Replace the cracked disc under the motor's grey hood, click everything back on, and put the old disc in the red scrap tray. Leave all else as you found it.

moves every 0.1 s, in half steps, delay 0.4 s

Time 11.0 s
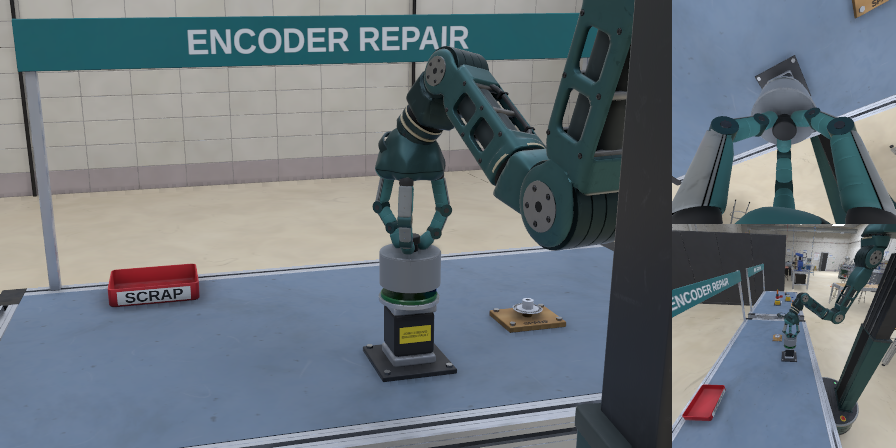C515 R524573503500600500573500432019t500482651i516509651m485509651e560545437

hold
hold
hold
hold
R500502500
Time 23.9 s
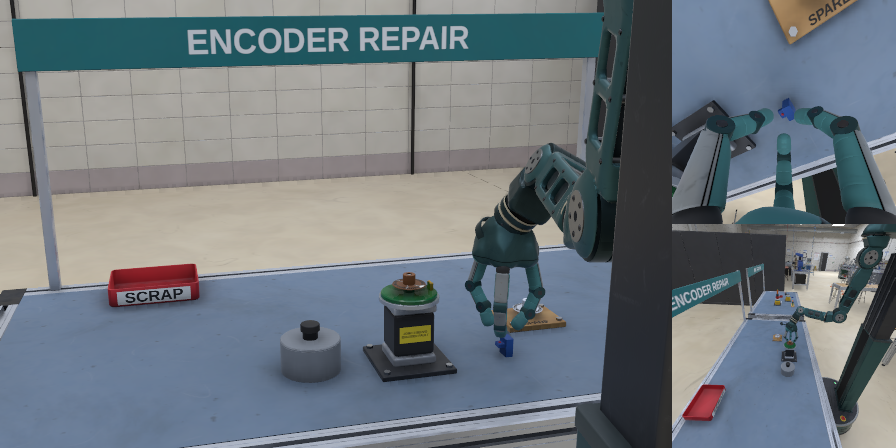C515 R558603508500600500569500428030t500477653i520512653m480512653e570548430

R413444485500496500500
R415460486499496502500
R423476488499496502500
R442500491
R464518495
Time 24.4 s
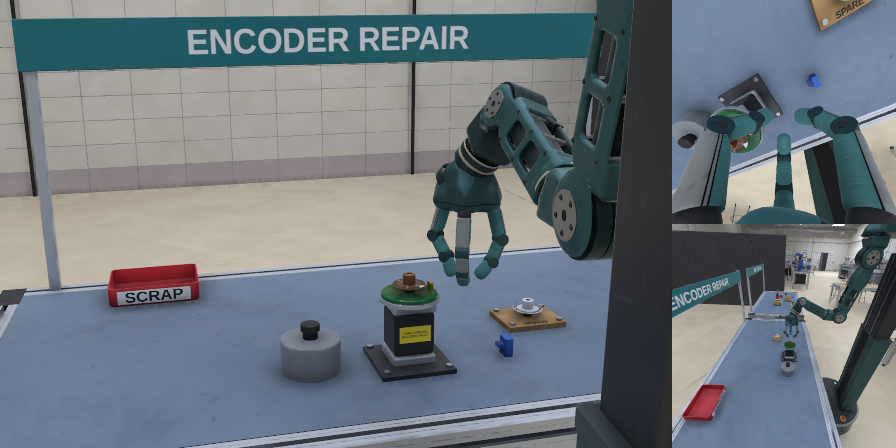C515 R540584505500600500572500430030t500477653i520512653m480512653e565547432

R485526496
R496524499t500503500i497498500m503498500
R500522500t500505500i495497500m505497500
R500518500t500505500
Rt500505500i495497500m505497500
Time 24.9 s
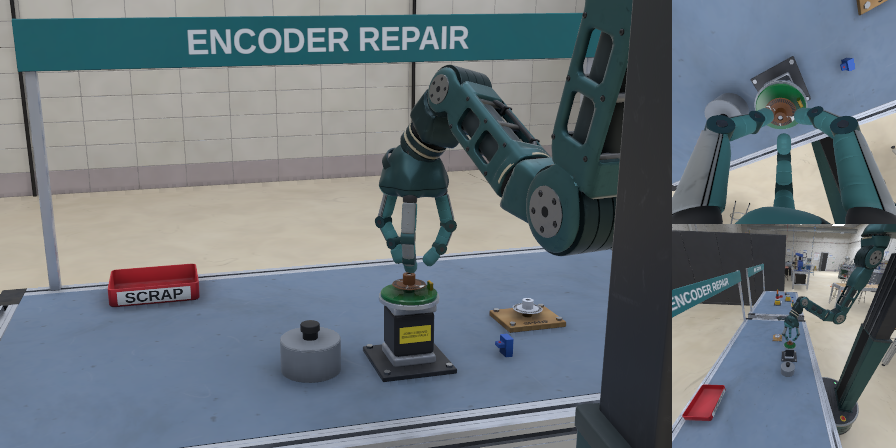C515 R525581503500600500573500432030t500477653i520512653m480512653e562547434

Rt500505500i495497500m505497500
R500500500t500505500i495497500m505497500
Rt500501500i499499500m505497500
Rt500508496i489494494m510494494
Rt500523486i471484478m528484478
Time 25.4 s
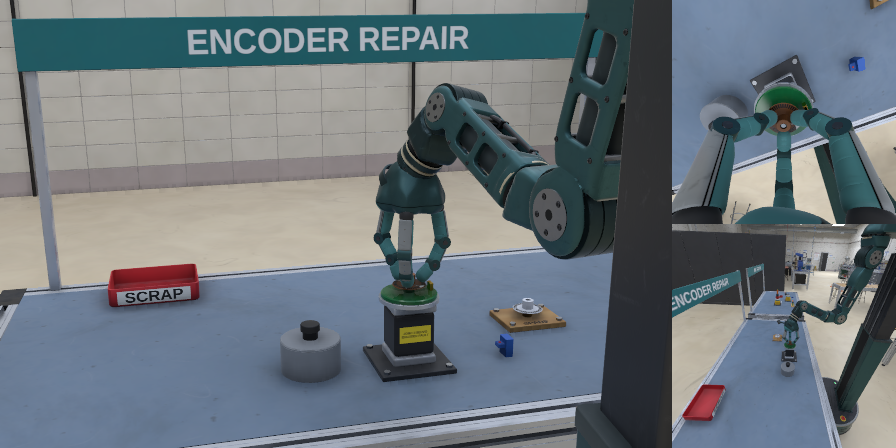C515 R524586503499600500573500432017t500483653i515508653m485509653e562547432

Rt500529481i465480470m534480470
hold
Ri467481473m533481472
Rt500527483
hold
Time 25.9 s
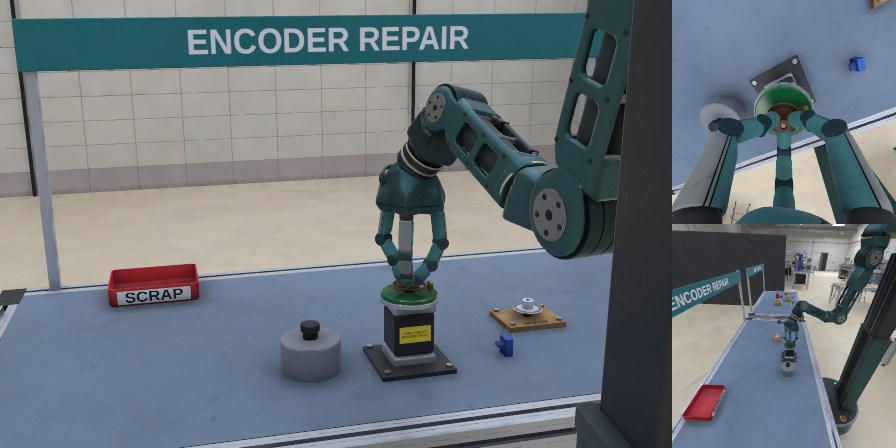C515 R524586503499600500573500432011t500486652i512507652m489507652e562547432

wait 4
R498490499
R500482500
R500474500t500529481i466480470m534480469
R501466498t500532477i463478464m538478463
R501472498t500534474i460476458m541476457
R500478500t500530479i464479467m537479465
R499486502t500526484i468481474m533481471
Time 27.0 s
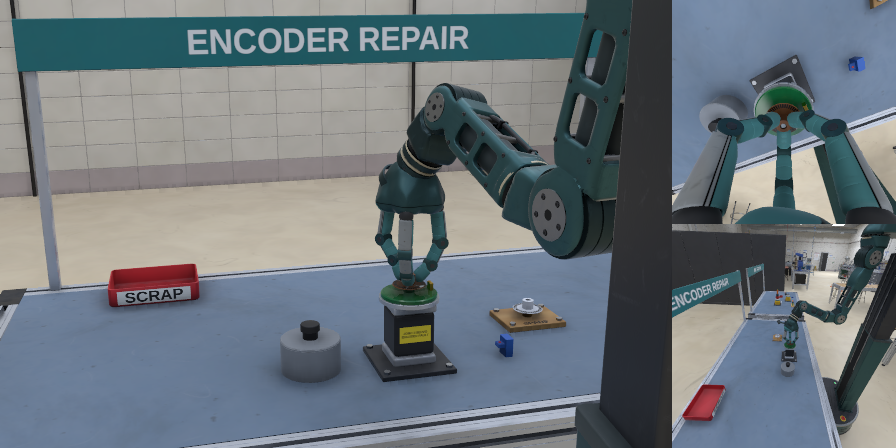C515 R524585503499600500573500432010t500486652i512507652m488507652e562547433

hold
Rt500525484m534480470
hold
hold
hold
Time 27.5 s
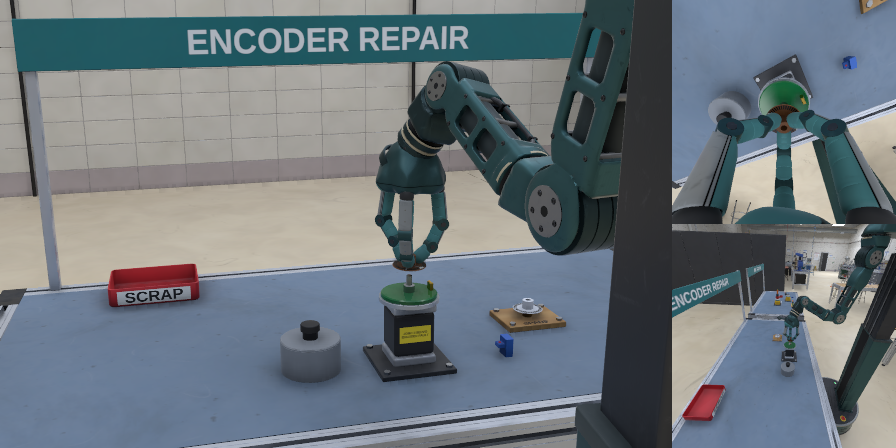C515 R524579503499600500573501432010t500487651i511506652m488507652e561546434

hold
R499502502
hold
hold
hold
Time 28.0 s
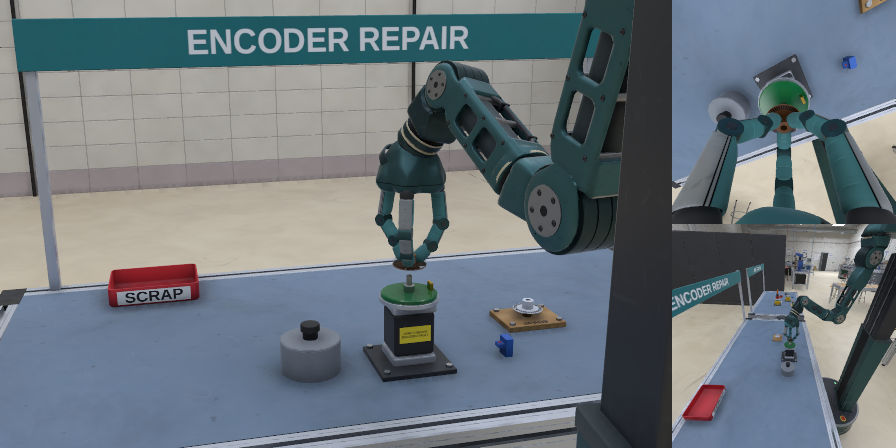C515 R524579503499600500573501432010t500487651i511506652m488507652e561546434

R502492509t500522487i472484478m531482475
R505488522t500519490i474486482m528484479
R509490546t500517491i476487484m526485481
R511498567500502500500t500516491i478488485m524486482
R514522580t500516491i479489486m523486483
R516546587500504500500t500516492i480489487m522487484
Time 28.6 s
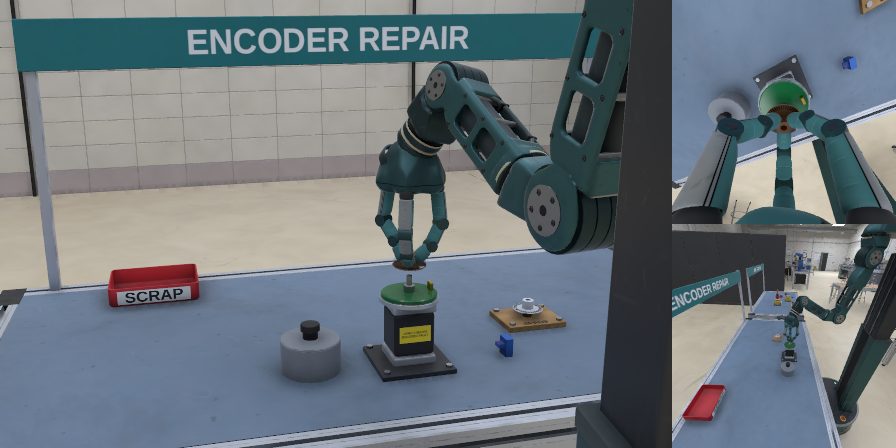C515 R524578504499600500573501432010t500487651i511507652m488507653e561546436

R515564583t500517491i478488486m524486483
R515576576501504498500t500519489i476487483m526485480
R513586568t500521488i474486481m528484478
R511590561502504501500i474486482
R510586548i474486482m527484479
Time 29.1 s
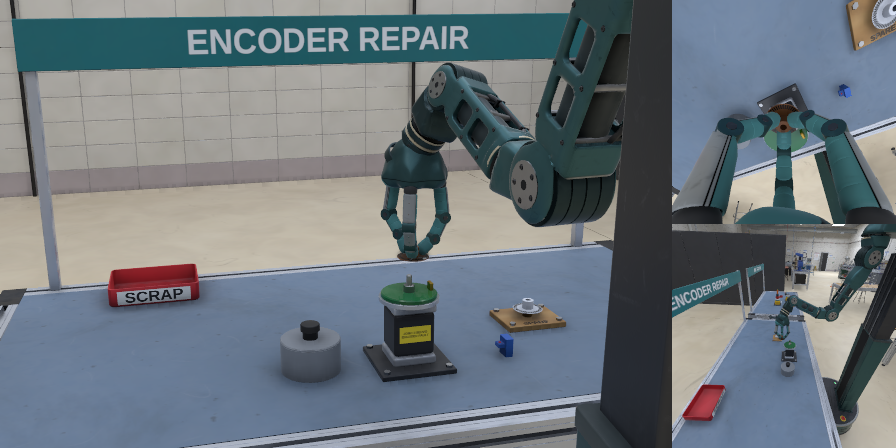C515 R528584523499600499572500430011t500486652i512507652m488507652e559540451

R507580537t500520488i475486482
R504566524502502499500
R503550511
R501534502
R500522500t500518490i477488484m524485482
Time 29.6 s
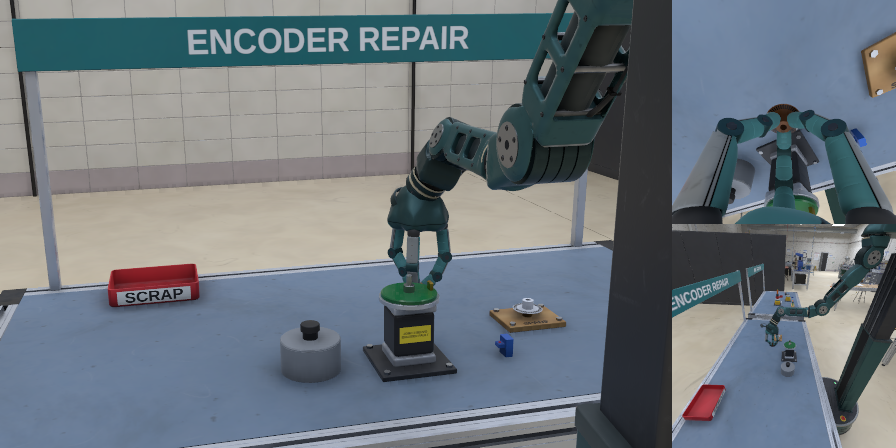C515 R531606538500600498570499429010t500486652i512507652m488507652e558531466

R500512500t500508496i489494494m512493493
Rt500499500i500500501m500500501
Rt500499500i501500500m499500500
Rt500499500i501501500m499501500
Rt500499499i501501499m499501499
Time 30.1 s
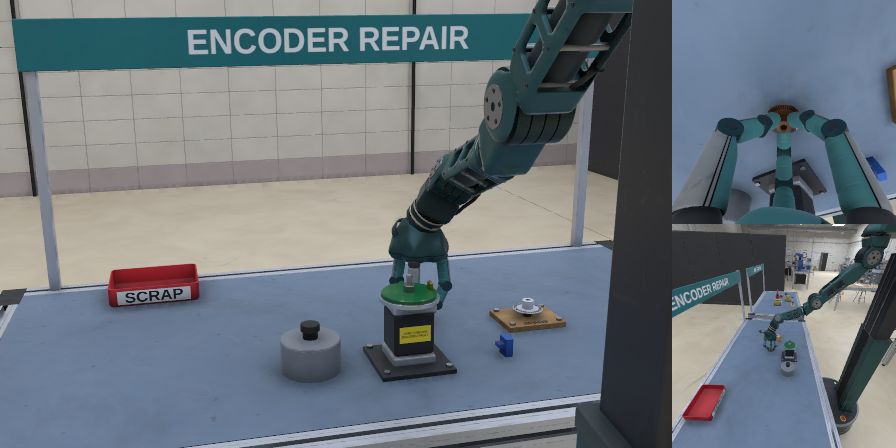C515 R531616541501600499569499428011t500486652i512507652m488507652e556523474

Rt500497499i503502499m497502499
Rt500493500i507504499m494504499
Ri506503500m495503500
R500500500t500497501
hold
hold
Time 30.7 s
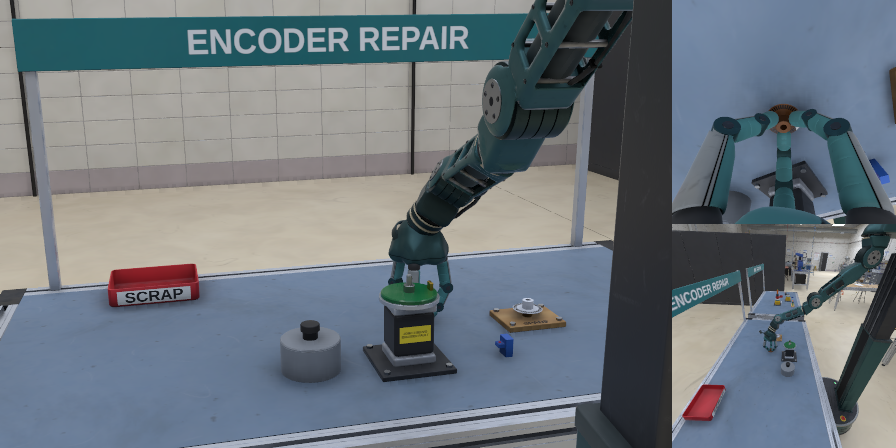C515 R531616541501600499569499428017t500483651i514508652m485509652e556523474

hold
R499488502
R502474501
R511460499
R523448498
R550444499
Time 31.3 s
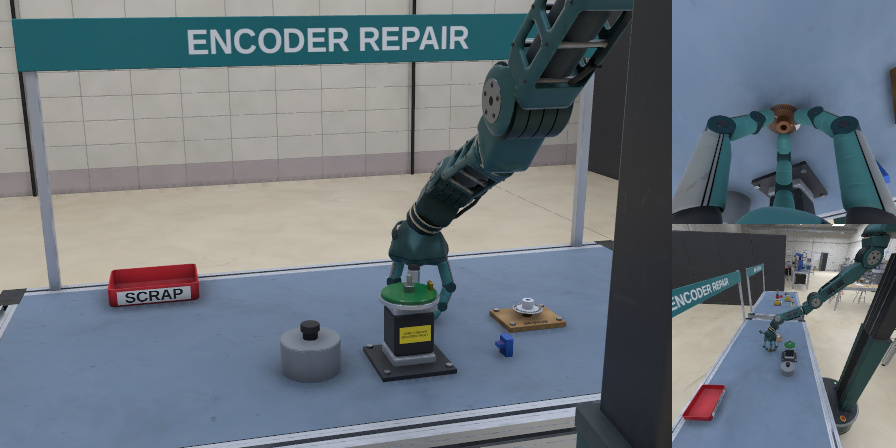C515 R531616541501600499569499428028t500478652i520511652m480511652e556524473

R577446500
R595454502
R603464503
R607476504
R607486502
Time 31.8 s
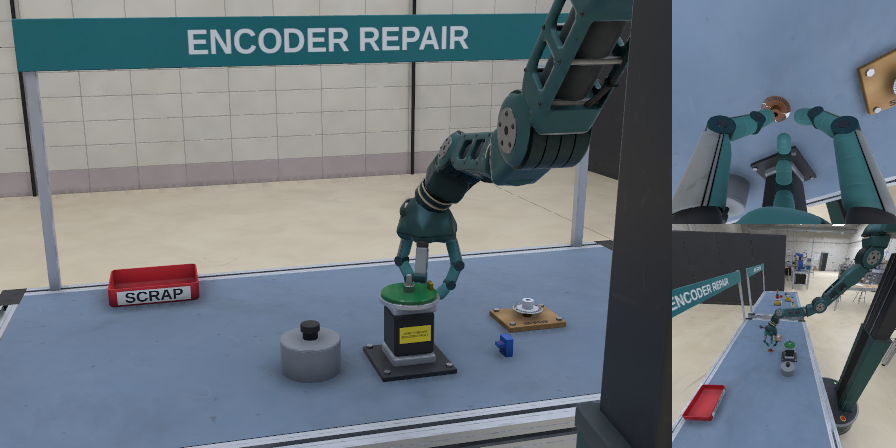C515 R536606541501600500569499428028t500478652i520511652m480511652e560532465

R599500502500500500500
R586512502
R560524501
R533530501
R513528499
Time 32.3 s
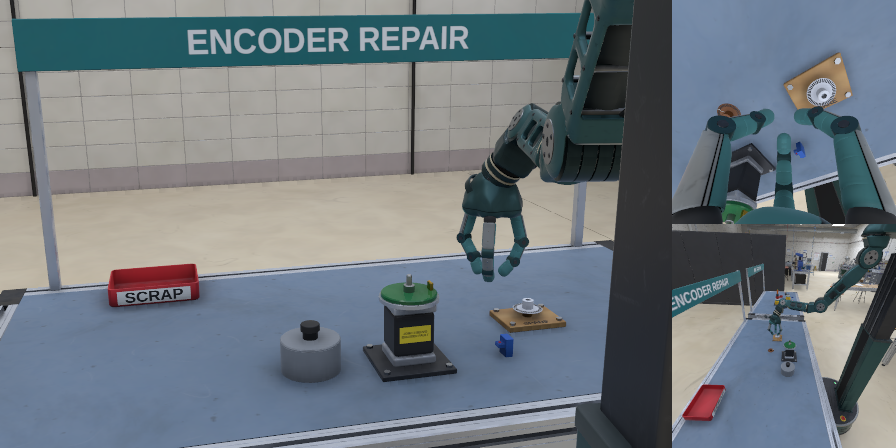C515 R563597541500600500569500428028t500478652i520511652m480511652e572534463

R502518501
R499508502
hold
R500500500
hold
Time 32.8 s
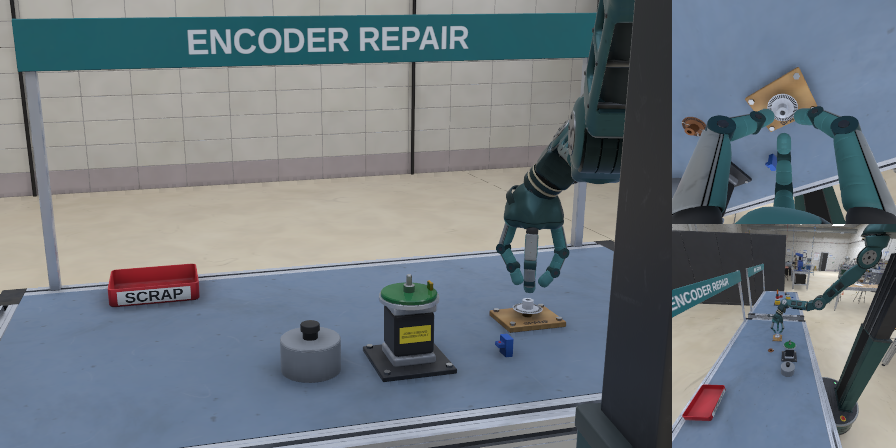C515 R577603541500600499569500428028t500478652i520511652m480511652e578532465

hold
R498510499
R496518499
R496524499
R498524501t500503500i499499500m502499500
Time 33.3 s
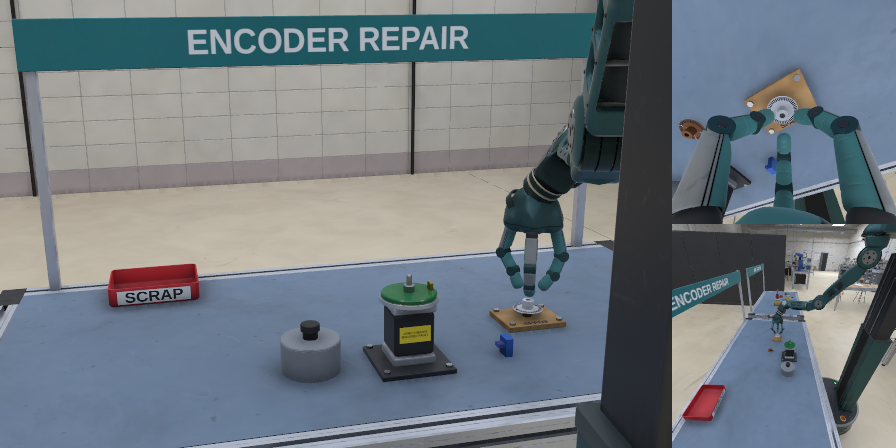C515 R577604541500600500569500428028t500478652i520511652m480511652e579532465

R498522499t500505500i497498500m504498500
R500516500t500505500
R500510500t500505500i496498500m504498500
Rt500505500i496498500m504498500
Rt500505500m504498500
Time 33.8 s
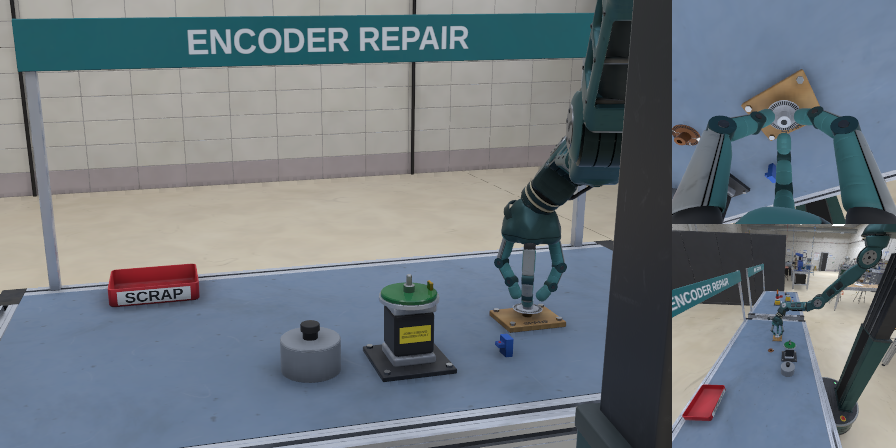C515 R577610541500600500569500428025t500480652i519511652m482511652e579530467

Rt500503500i496498500m504498500
Rt500501500i499500500m501500500
Rt500507496i493496496m508495495
R501500498t500513493i485492491m515491490
Rt500517491i480489488m520488487
hold
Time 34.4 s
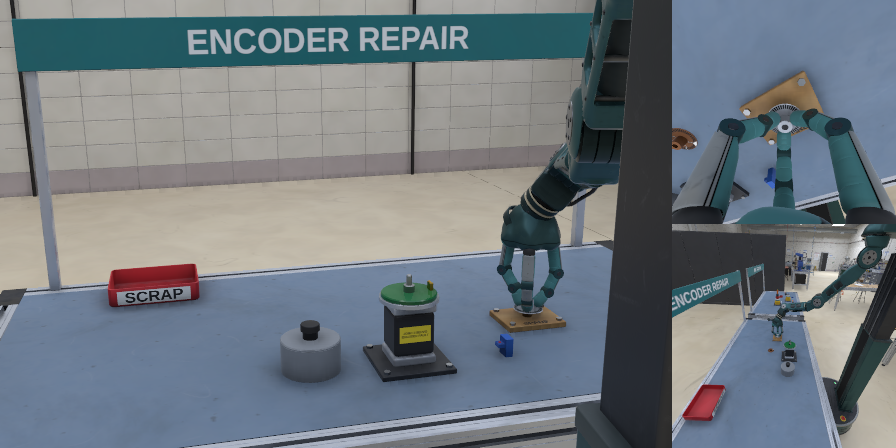C515 R577611541500600500569500428015t500486653i515508653m486508653e579530468

R501498498i482490489
R501486498
R501474498
R497460497
R489448493
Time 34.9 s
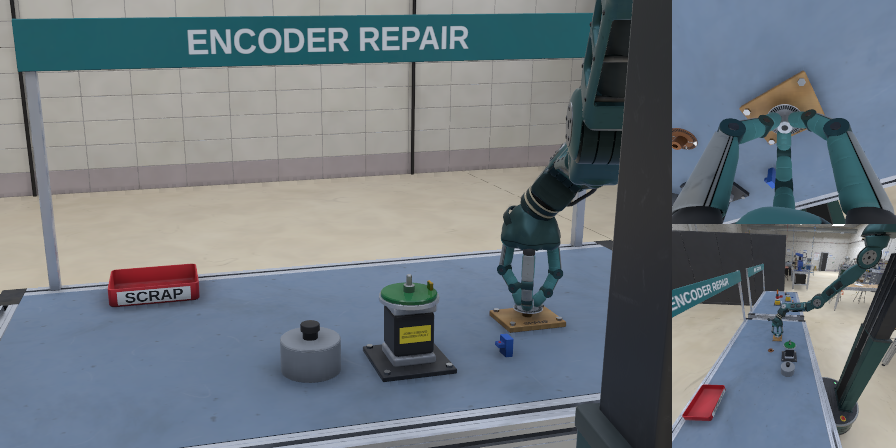C515 R576611541500600500569500428011t500487652i513507651m487507652e579530467

R470438480
R450436464499498502500
R434438451
R424442445500498500500
R419448439498498499500
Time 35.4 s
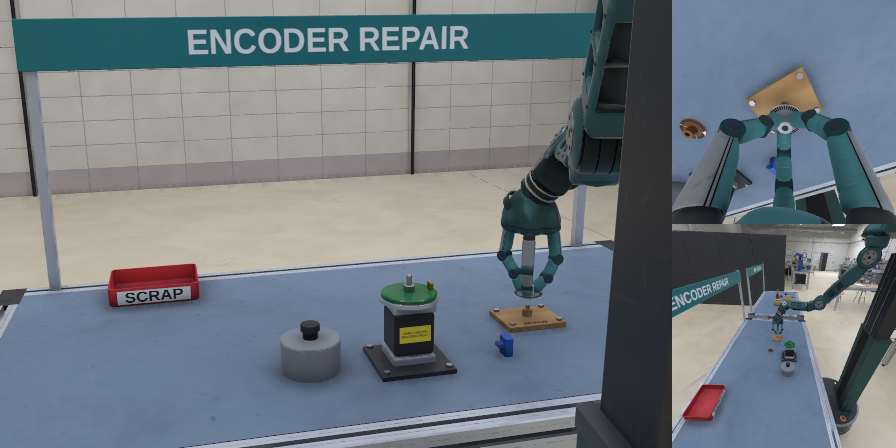C515 R575601540500600500569500428011t500488652i513507651m487507652e577535462

R417452439498496499500
R416456441
R415460440500496500500
R415466438
R414472436
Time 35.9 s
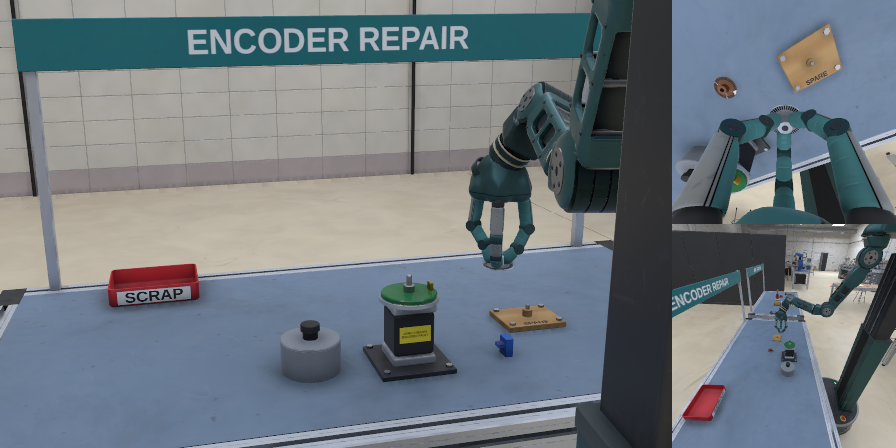C515 R557586526500600500571500429011t500488652i513507651m487507652e569542448

R419482439498498501500
R425494447
R448510463
R469522477500498500500
R488522491
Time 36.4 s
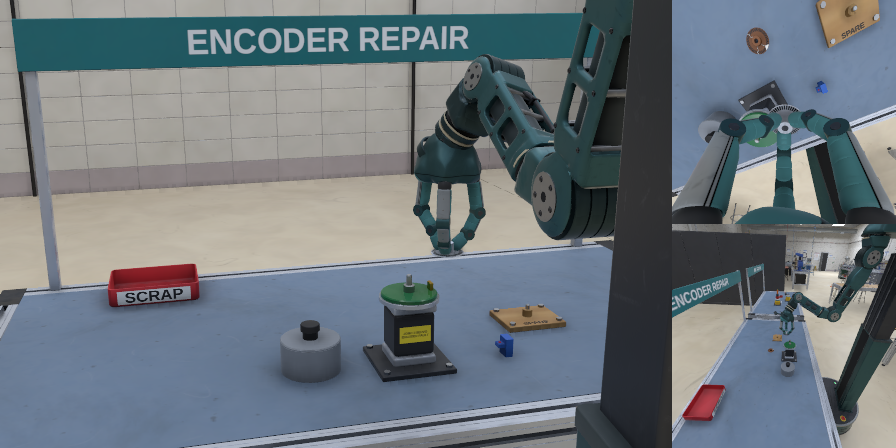C515 R534577510500600500572500431011t500488652i513507651m487507652e562545438

R496516499
R500508500
hold
hold
hold
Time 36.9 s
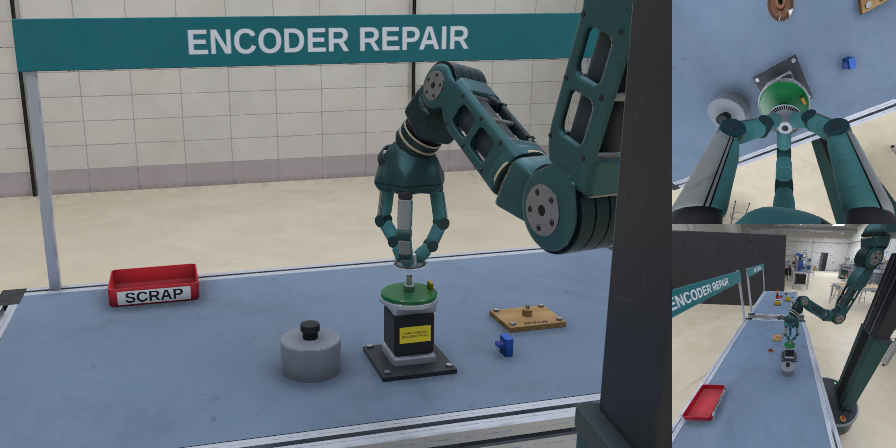C515 R524580503500600500573500432011t500488652i513507651m487507652e561546434

hold
R501502502t500519489i478488486m524485484
R501506504499500502500t500520488i477487484m525485482
R499508502m525485482
R500512500
R500516500
R500518500
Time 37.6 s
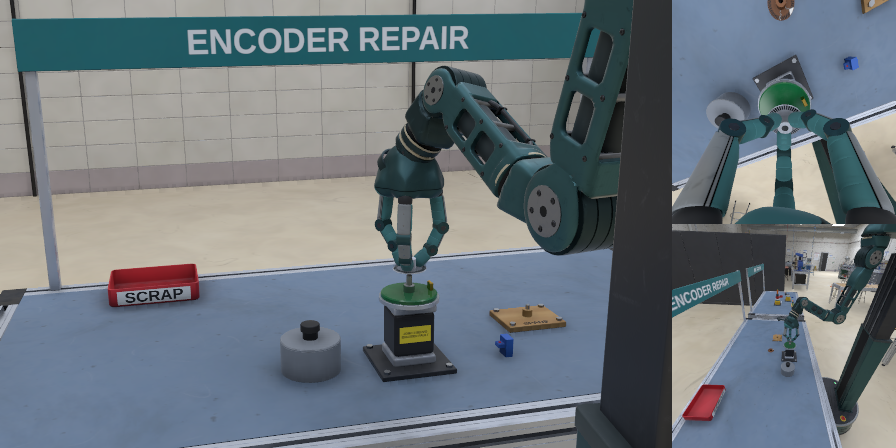C515 R524581503500600500573500432011t500488652i513507651m487507652e561546434

R500516500
R500514500
R500508500
hold
hold
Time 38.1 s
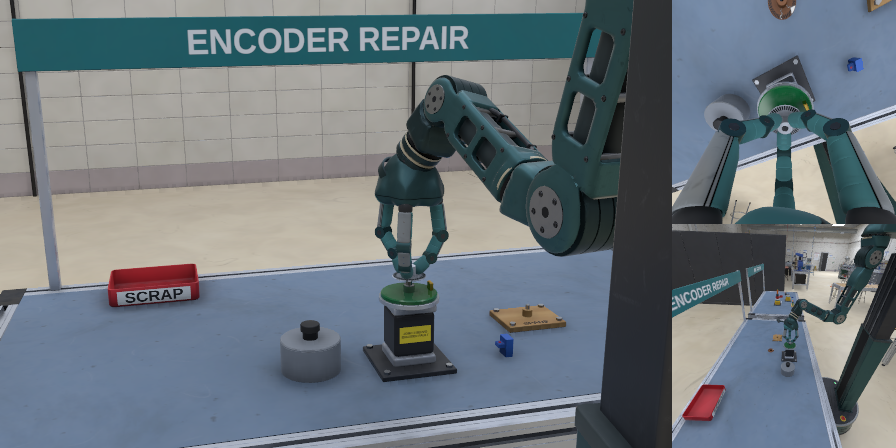C515 R524585503499600500573500432010t500488652i512507651m487507652e562547433

hold
R500514500
R500528500i477488485m525484482
R502538501
R502548501i477487484
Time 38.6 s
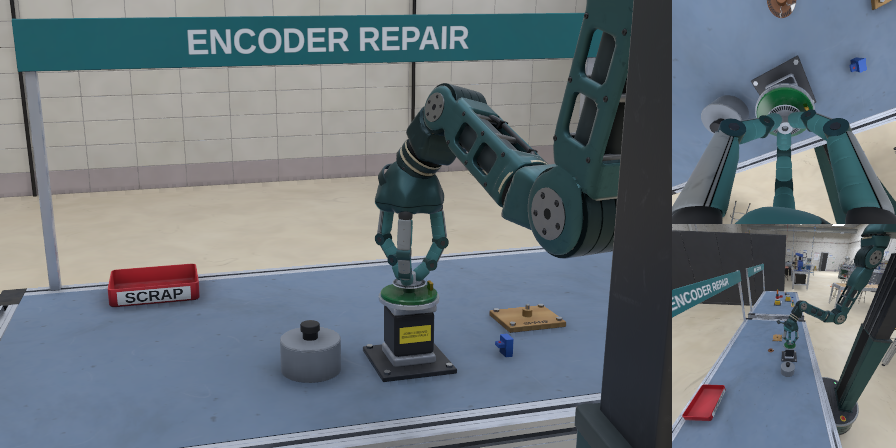C515 R524586503499600500573500432010t500488652i512507651m487507652e562547433

R500548500
R500544500
R502524501
R502506501
R502502501
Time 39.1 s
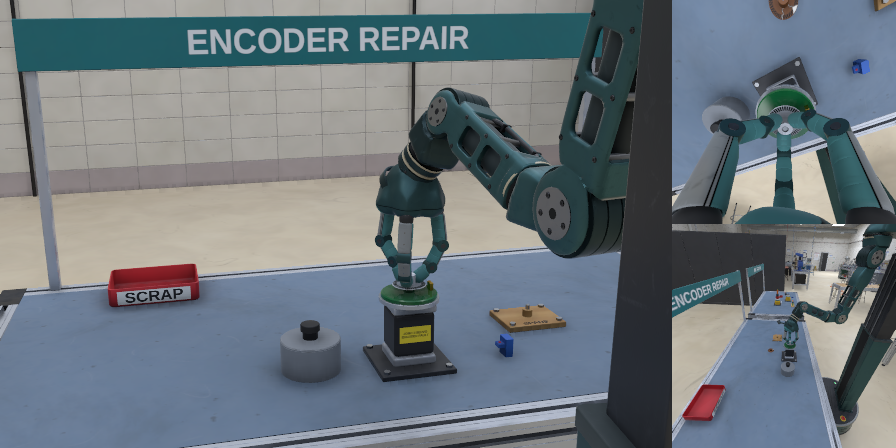C515 R524587503498600502573503432010t500489651i512507650m487507651e562547433

hold
hold
R500498500
R500496500
hold
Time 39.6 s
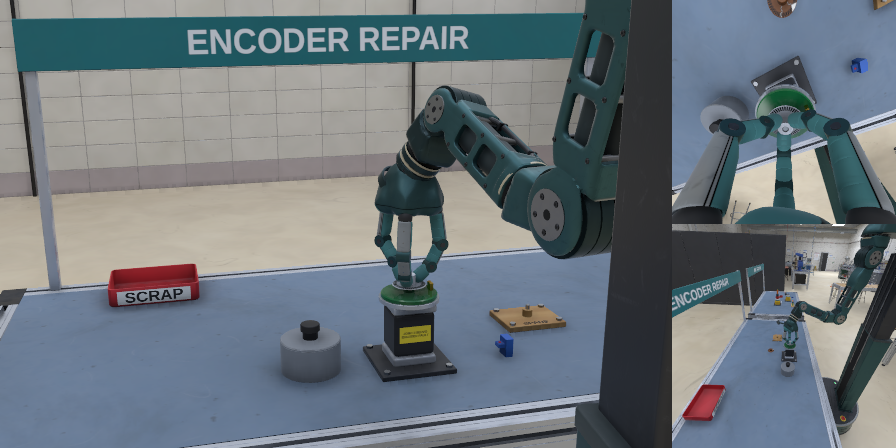C515 R524587503499600500573501432010t500489651i512507650m487508651e562547433

R500496500
hold
hold
hold
Rt500510495i488493493m514492492
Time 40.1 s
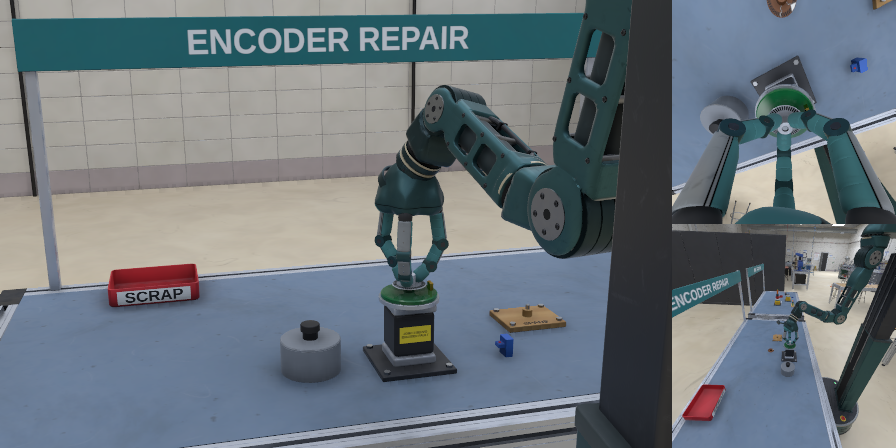C515 R524587503499600500573500432010t500488651i512507651m487507651e562547433

Rt500499500i499500500m501500500
Ri501500500m499500500
Rt500499500i501501500m499501500
Rt500499499i501501499m499501499
Rt500498499i502501499m498501499
Rt500492500i506503500m495503500
Ri506503501
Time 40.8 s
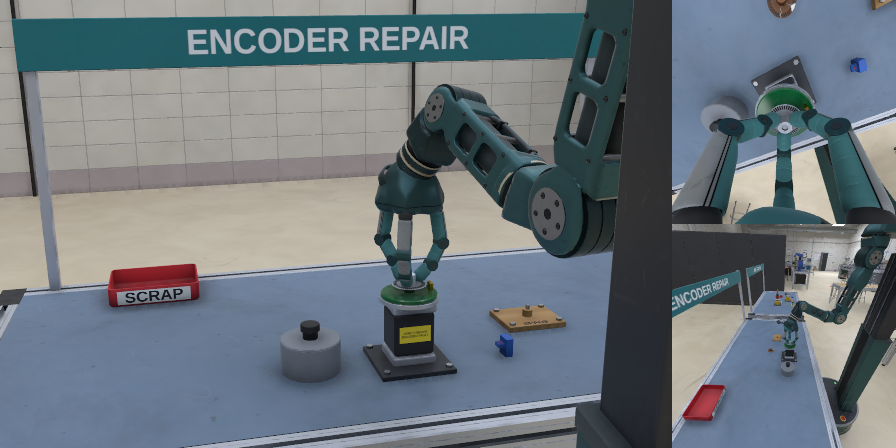C515 R524586503499600500573501432015t500486652i514508652m485509652e562547433

Rt500494501i503502502m497502501
hold
hold
hold
R500488500
R502476501i501500500
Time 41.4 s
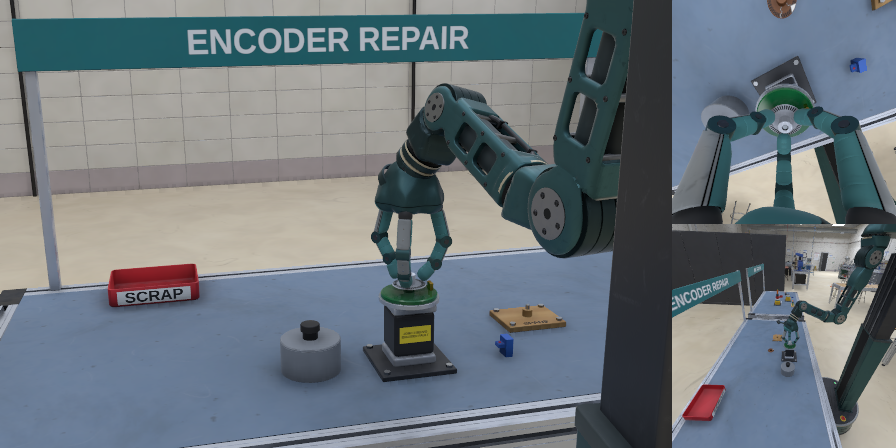C515 R524586503499600500573501432029t500477652i520511653m480512653e562547433

R508466502
R518466503
R538480506500502500500
R560500510
R580524511500504500500
R591542514501504498500
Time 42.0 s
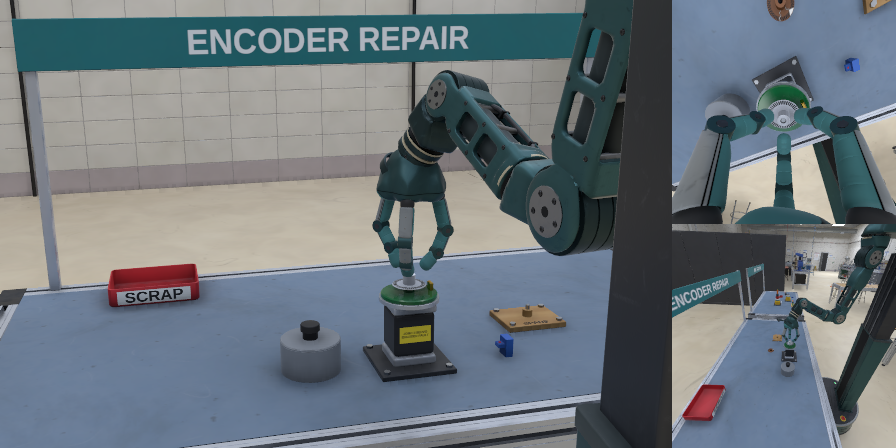C515 R525581504499600500573501432029t500477652i520512653m480512653e562547434

R591558514501504498500
R586566512500504500500
R575572512500504500500
R563574511501504498500
R542564507
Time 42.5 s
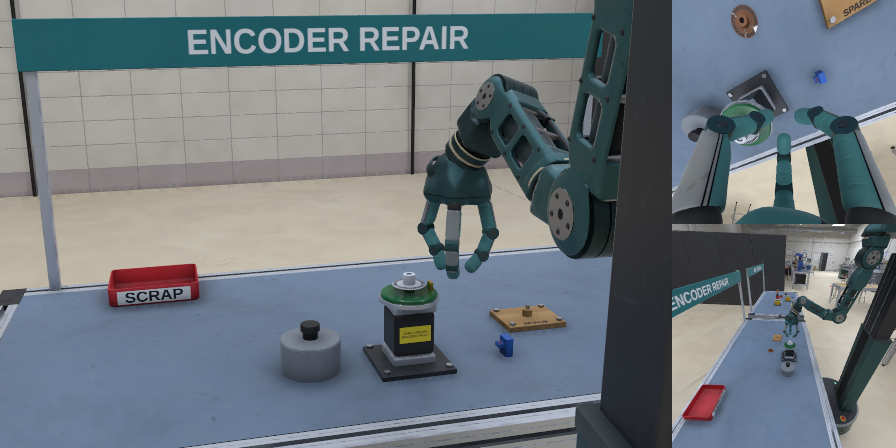C515 R546587507499600500571500430030t500477652i520512653m480512653e567547431

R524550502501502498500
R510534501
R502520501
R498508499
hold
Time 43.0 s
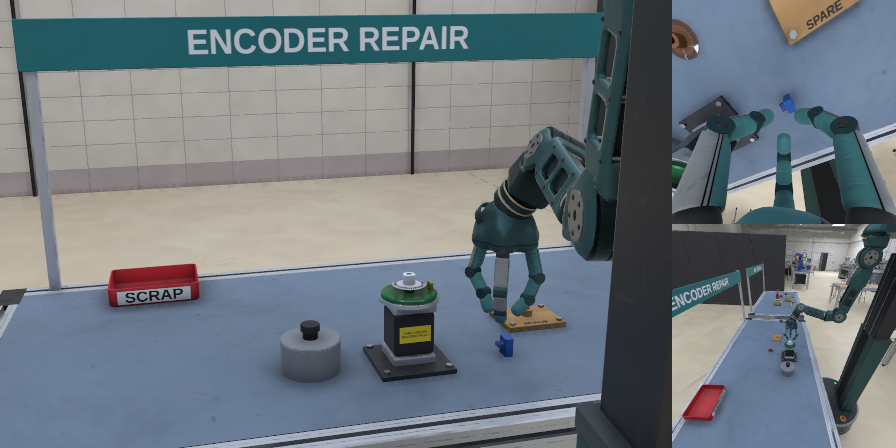C515 R560603509500600500569500428030t500477652i520512653m480512653e570548430

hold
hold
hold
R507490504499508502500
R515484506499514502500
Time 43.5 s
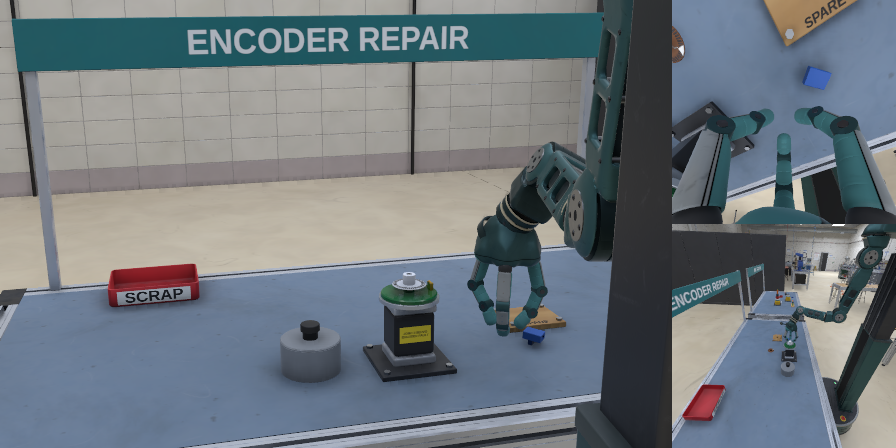C515 R560607509500600500569500428030t500477652i520512653m480512653e570548430

R518488509500516500500
R513498506500512500500
R508508502500508500500
R502514501
R500510500
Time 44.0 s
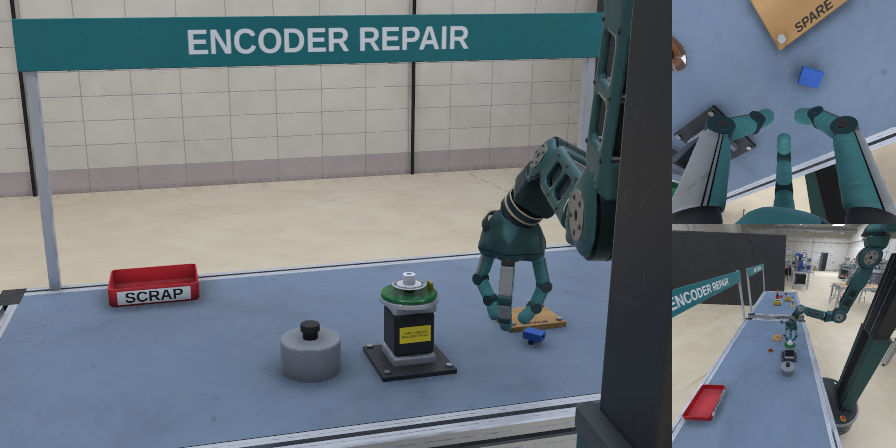C515 R563605510499600500563500422030t500477652i520512653m480512653e571548430

hold
hold
hold
hold
R505494505500496500500t500497500i502501500m498501500
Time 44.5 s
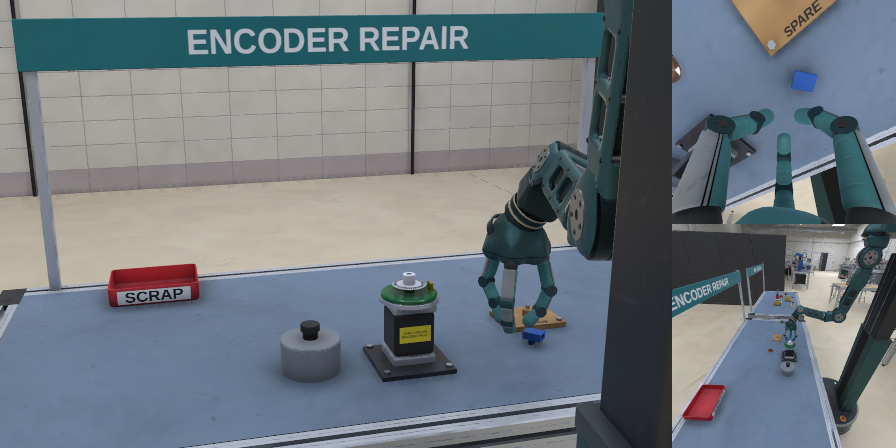C515 R563607510499600500560500420030t500477652i520512653m480512653e571548430

R509488513500488500500
R514486524500480500500t500498500
R518488532500472500500
R523492537501468498500
R522500535501468498500
R516510525500474500500
R510516515500482500500
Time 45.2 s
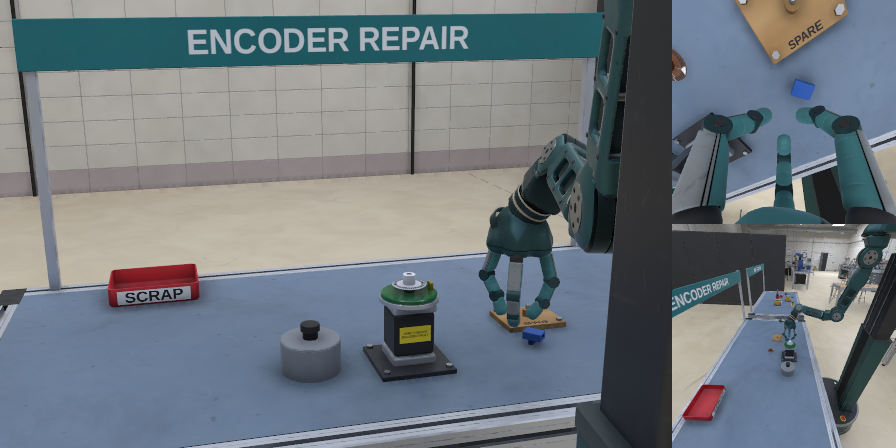C515 R566604515499600500570500429034t500475652i522513653m478513653e572546437

R504518507
R501514502
hold
hold
hold
